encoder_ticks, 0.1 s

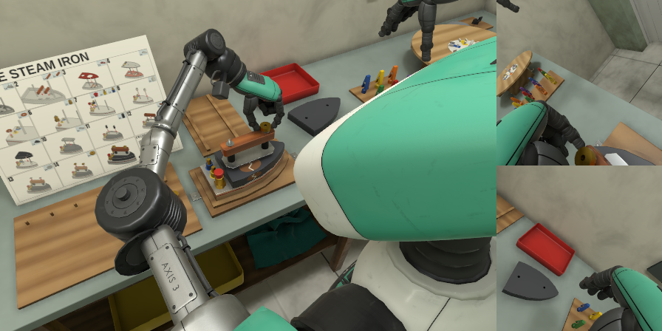R joints 108 101 -52 123 92 -95 32, 382 -416 303, 0 0 -100, 98 -21 0, 96, tips 15 -12 123, 21 106 124, 4 106 125, -13 107 122, -28 104 102. L joints 100 1 -74 57 116 -84 -64, 501 -141 152, -3 -5 -100, 52 85 -6, 13, tips 16 -27 125, 15 -66 126, 7 -44 74, -10 -40 66, -21 -39 59. Torso joints 172. Base. Camera 73 240 655, 53 -40 -75, -63 -78 -2
3274,3201,1452,3443,3095,962,2417,96,15,-12,123,21,106,124,4,106,125,-13,107,122,-28,104,102,3189,2059,1204,2701,3367,1089,1319,13,16,-27,125,15,-66,126,7,-44,74,-10,-40,66,-21,-39,59,172,0,0,2048

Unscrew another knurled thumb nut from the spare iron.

3275,3199,1454,3444,3096,959,2418,96,15,-12,123,21,106,124,4,106,125,-13,107,122,-28,104,102,3198,2037,1197,2661,3387,1056,1261,0,16,-29,124,15,-64,125,7,-44,74,-10,-40,66,-21,-39,58,172,0,0,2048
